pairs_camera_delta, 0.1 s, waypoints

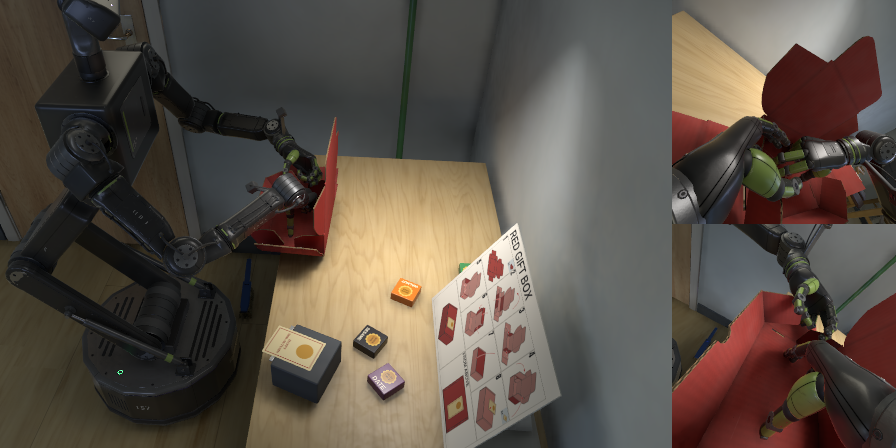R -111 -15 1646, -1 72 69, 22 -67 71, 96, tips 15 -12 123, 24 106 124, 6 106 125, -10 40 66, -21 39 60. L -105 -129 1667, -14 74 -65, -99 -16 2, 52, tips 17 -13 125, 24 -77 126, 7 -82 125, -9 -40 66, -21 -39 59. Base. Camera 1888, 2 -74 -67

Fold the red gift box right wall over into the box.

R: position x=-1 y=+10 z=+7 rotation rx=-2.1 ry=-0.8 rz=+1.2 grip=-1 thumb thumb_x=+2 thumb_y=+0 thumb_z=+0 index index_x=+0 index_y=+0 index_z=+0 middle middle_x=-2 middle_y=+5 middle_z=+1 ring ring_x=+0 ring_y=-1 ring_z=-1 little little_x=+0 little_y=+0 little_z=+0 | L: position x=+5 y=+3 z=+3 rotation rx=+0.3 ry=+0.4 rz=-0.4 grip=-26 thumb thumb_x=-2 thumb_y=-12 thumb_z=+0 index index_x=+0 index_y=+17 index_z=+0 middle middle_x=+0 middle_y=+16 middle_z=+0 little little_x=+1 little_y=+0 little_z=-1 | base forward=+0 left=+1 turn_left=+0.0
